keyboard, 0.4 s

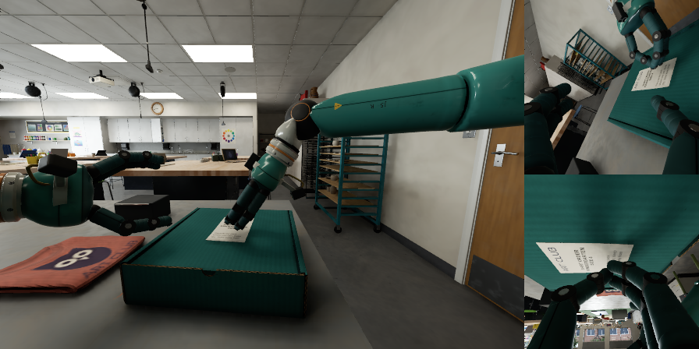R -54 139 335, -56 83 -1, 0 0 -100, 0, tips 0 -6 145, 12 3 146, -12 3 146. L -194 74 316, 70 11 71, 34 82 -46, 103, tips 0 61 145, 12 -60 147, -12 -60 147. Base. Head -3 8. Camera 241, 0 14 99, 100 0 0

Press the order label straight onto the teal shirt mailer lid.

R> d3 f12 s4 L> a42 r8 s9 i5 e1 j4
